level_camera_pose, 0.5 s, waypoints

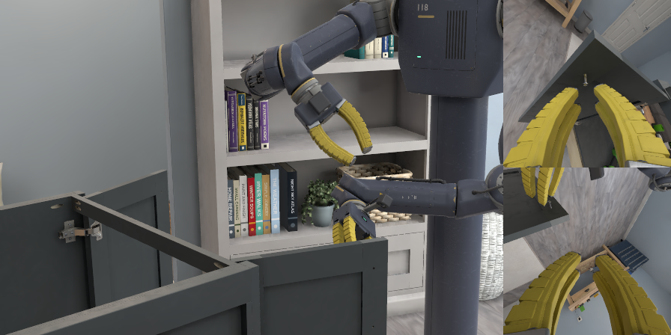R 206 323 1441, 60 73 -33, 80 -58 18, 21. L 204 562 1461, -9 39 -91, -67 -71 -24, 23. Camera 1341, -1 23 97, 100 3 0
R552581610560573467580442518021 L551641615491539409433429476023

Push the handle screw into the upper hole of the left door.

R552581610560573467580442518020 L551641615491539408433429476000
